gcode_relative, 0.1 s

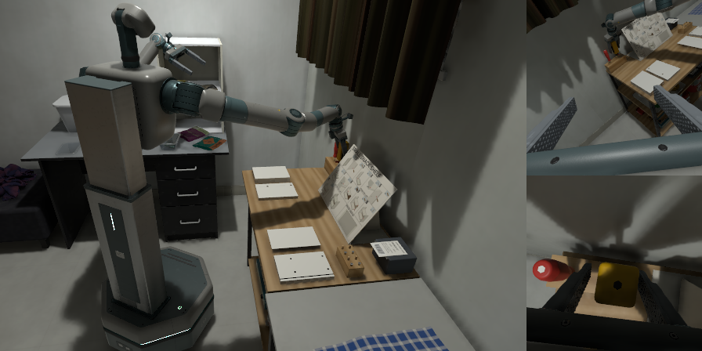R 705 -762 152, 20 -32 -93, -85 -53 0, 75. L 654 99 515, 8 -88 -46, -98 1 -21, 128. Base. Camera -941 -938 909, 81 31 -50, 38 -92 4

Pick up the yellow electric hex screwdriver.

G4 P0
